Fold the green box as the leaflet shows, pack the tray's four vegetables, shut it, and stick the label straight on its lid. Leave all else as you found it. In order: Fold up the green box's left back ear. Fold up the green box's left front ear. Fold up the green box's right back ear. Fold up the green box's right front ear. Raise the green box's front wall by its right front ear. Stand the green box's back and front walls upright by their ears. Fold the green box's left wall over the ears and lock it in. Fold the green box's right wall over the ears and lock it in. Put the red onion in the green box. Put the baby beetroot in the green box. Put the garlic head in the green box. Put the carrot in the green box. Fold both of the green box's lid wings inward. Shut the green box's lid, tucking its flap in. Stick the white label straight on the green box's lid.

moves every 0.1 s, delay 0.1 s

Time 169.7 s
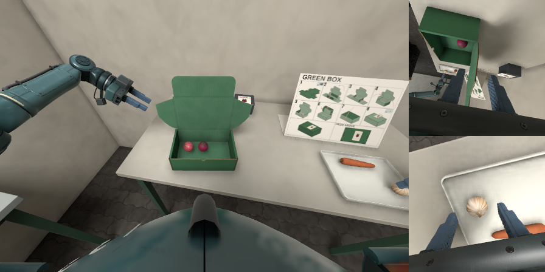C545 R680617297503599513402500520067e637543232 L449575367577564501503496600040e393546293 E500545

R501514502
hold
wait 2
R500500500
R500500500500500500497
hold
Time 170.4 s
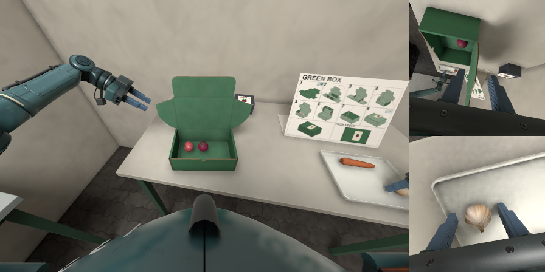C545 R681624298503599514402500520067e637543236 L449575367577564501503496600040e393546293 E500545

hold
R500500500500500500497
hold
R500500500500500500497
hold
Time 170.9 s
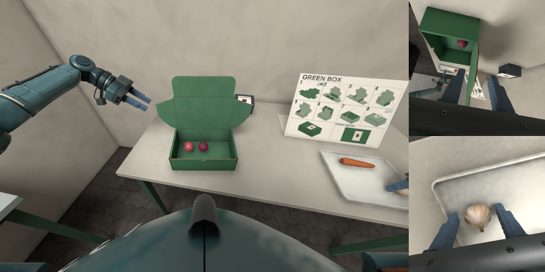C545 R681624298503599514402500520061e637543236 L449575367577564501503496600040e393546293 E500545

R500500500500500500497
hold
R500500500500500500497
hold
R500500500500500500497
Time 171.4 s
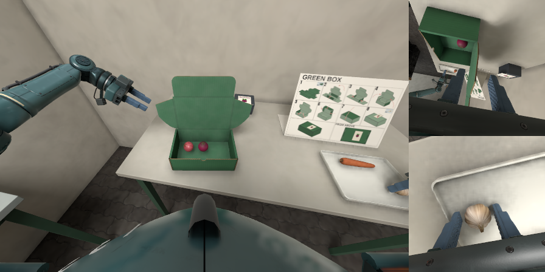C545 R681624298503599514402500520052e637543236 L449575367577564501503496600040e393546293 E500545

hold
R500500500500500500497
hold
R500500500500500500497
hold
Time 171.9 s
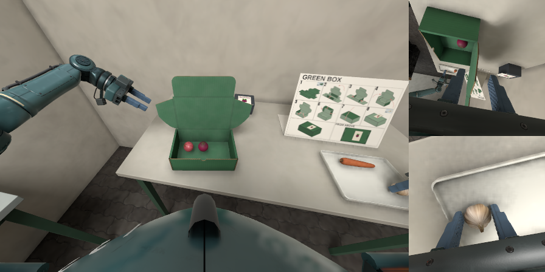C545 R681624298503599514402500520046e637543236 L449575367577564501503496600040e393546293 E500545

R500500500500500500497
hold
R500500500500500500497
hold
R500500500500500500497
R499497500
R499480500
R500465500
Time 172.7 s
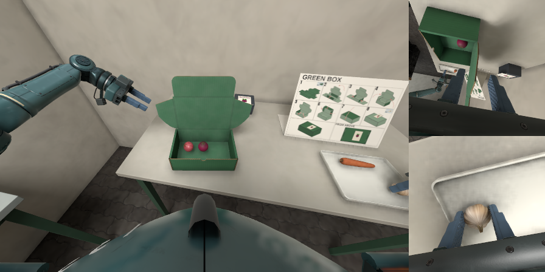C545 R680624298503599513402500520042e637543236 L449575367577564501503496600040e393546293 E500545

R501473500
R500491500
hold
R500500500
hold
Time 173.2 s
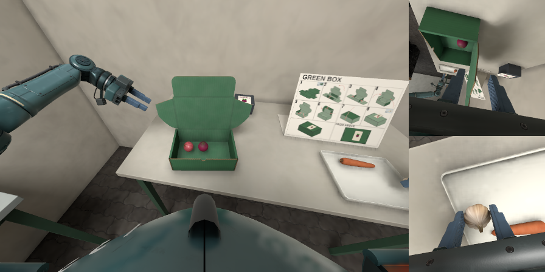C545 R681614298503599514402500520042e637542232 L449575367577564501503496600040e393546293 E500545

hold
hold
R499501500
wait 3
R479487506500499500500
R457476511500498500500e498504482
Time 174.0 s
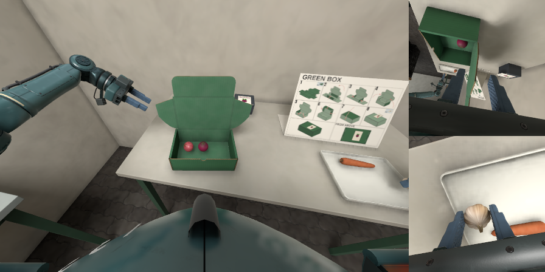C545 R680614298503599514402500520042e637542232 L449575367577564501503496600040e393546293 E500545

R445479514500498500500e499505485
R443490514500498500500
R442496514
R440497515500498500500
R440497515
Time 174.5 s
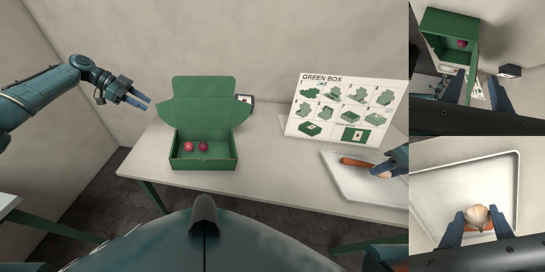C545 R649606307503599514401500517042e636543226 L449575367577564501503496600040e393546294 E500545

R441497515500498501500
R441497515
R441497515499498500500
R441497515
R442497515500498500500e496493535
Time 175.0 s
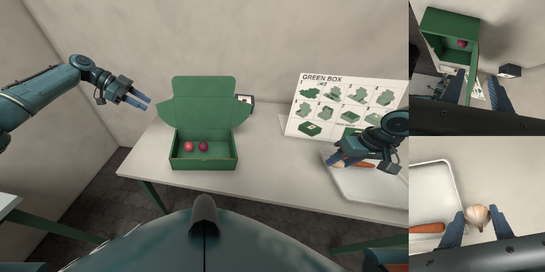C545 R616604316503599513401501513042e637541236 L449575367577564501503496600040e393546294 E500545

R442497514e494490539 Le499498500
R442497514500498501500e490489543
R442496515
R442497515500499501500
R441497515500498500500
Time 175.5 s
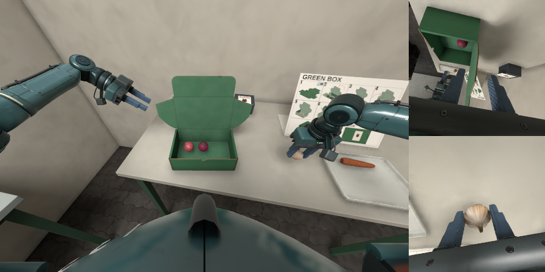C545 R584603325502599513400500510042e632537259 L449575367577564501503496600040e393546293 E500545

R442497515500498500500
R441496515501498501500e466490547
R441497516501498501500
R444497518
R443498521500498500500
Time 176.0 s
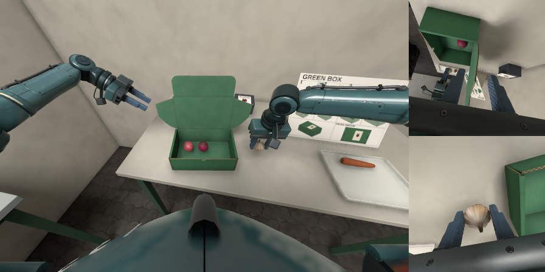C545 R552601334501599514400500506042e616532286 L449575367577564501503496600040e393546294 E500545

R443499524
R446502525500498500500e450500530
R453515525501498501500 Le501503501
R463530522
R479546517
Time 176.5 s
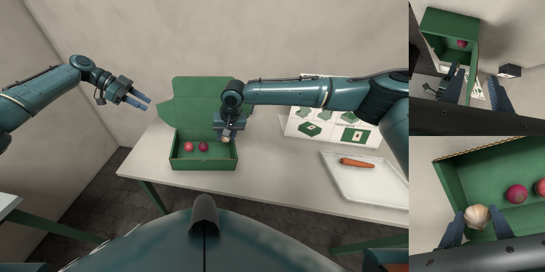C545 R523605348501599514400500504042e590534305 L449576367577564501503496600040e393547294 E500545

R494553511500499500500
R502542506
R503523503501500500513
R502510502
hold
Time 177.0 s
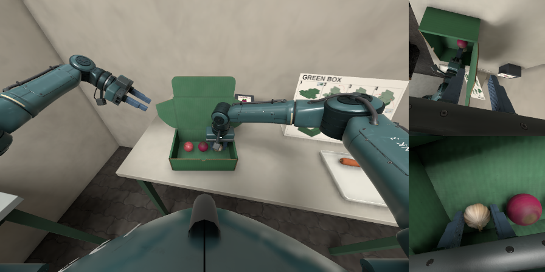C545 R520625352501599514400500503049e580547308 L449576367577564501503496600040e393547294 E500545

hold
hold
R500500500
hold
hold
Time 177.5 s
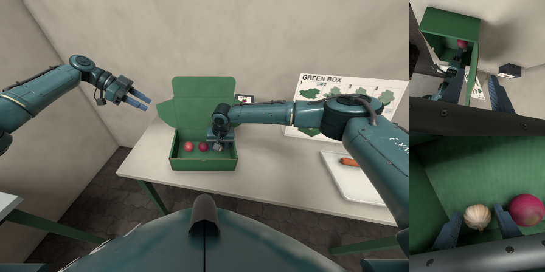C545 R520625352501599514400500503055e580547308 L449576367577564501503496600040e393547294 E500545

R500474496e507483499
R501449492500499500500e511470498
R508444489500496499500e518469494
R515453486499492499500e520473492
R527472483497483497500
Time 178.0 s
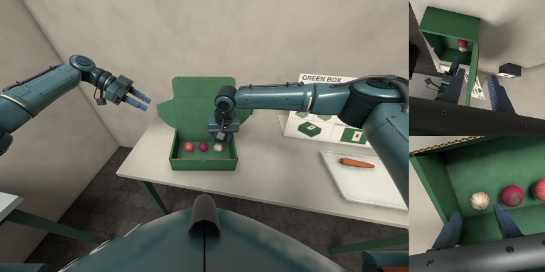C545 R522606349501599514400501499055e585537307 L449576367577564501503496600040e393547294 E500545

R536487482497474496500
R543496480497470495500
R546498479497469495500
R548499482497472495500e537497474
R550500486498476496500e535496471
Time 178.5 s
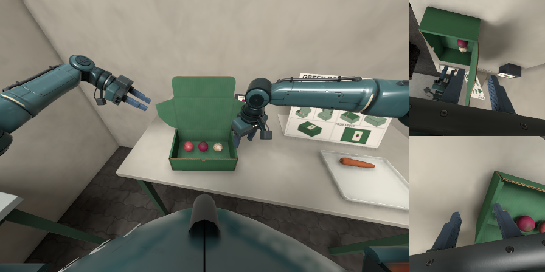C545 R544600338502599511413507451055e604532297 L449575367577564501503496600040e393547294 E500545

R554501490498481497500
R560502494498486497497
R562502496498489498500
R562502497499489498500
R561502497499489498500
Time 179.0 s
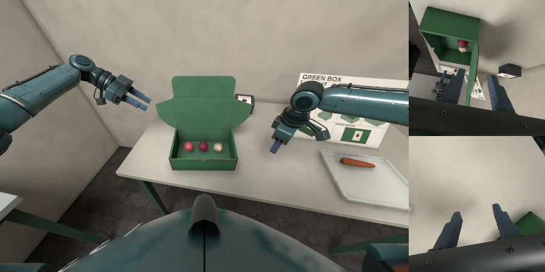C545 R575600333504600509432509427052e623533277 L449575367577564501503496600040e393547294 E500545

R562502497499489498500e518503466
R561502497499489498500
R560501497499489498497
R561501497499489497500
R562502497499489497497
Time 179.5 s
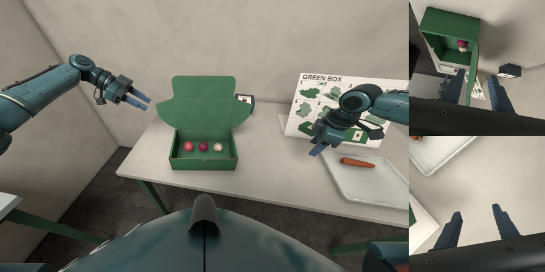C545 R609601330506599508449510414049e633536258 L449575367577564501503496600040e393547294 E500545

R560502497499489498500
R560502498499489498500
R561502498499489498500
R561501497500489498500e500499496
R561501497500489498497e500498501
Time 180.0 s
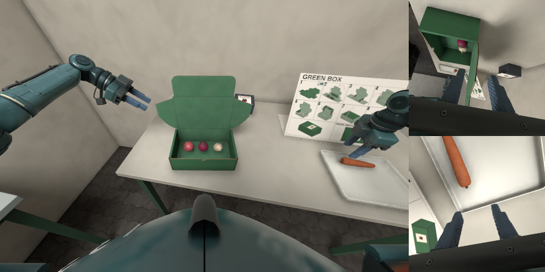C545 R643602328508599507468510406048e635539250 L449575367577564501503496600040e393547293 E500545

R557501498500490498500e498498507
R534501499500494498500
R511500501
R500500501500499499500
hold
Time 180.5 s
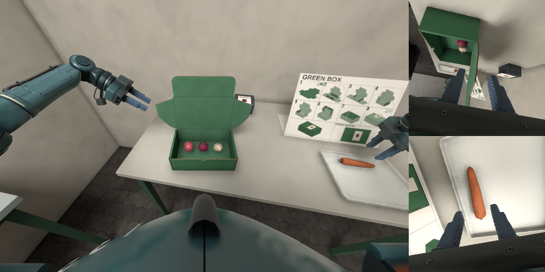C545 R662603326509599508480510403045e635538251 L449575367577564501503496600040e393547293 E500545

hold
R502518502500501500500
R504536503500503500500
R504543504
R504541503
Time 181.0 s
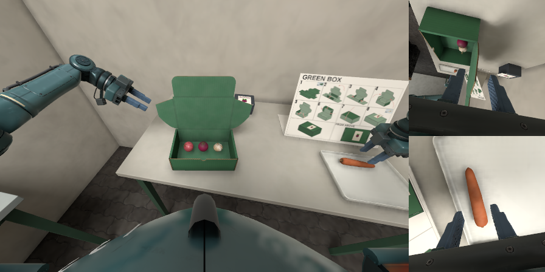C545 R663611327509599508478510403045e634540254 L449575367577564501503496600040e393547294 E500545

R502531502
R501520502
R501509501
hold
hold
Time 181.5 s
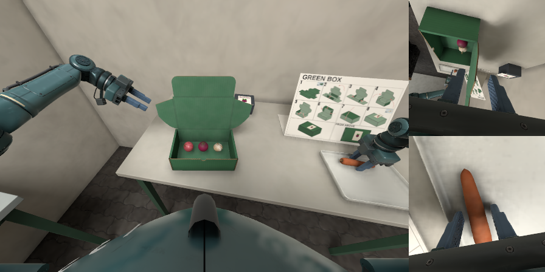C545 R665625328510599508478510403045e632544260 L449575367577564501503496600040e393547294 E500545

hold
hold
hold
R500499500
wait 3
R500500500500500501497
hold
R500500500500500500497
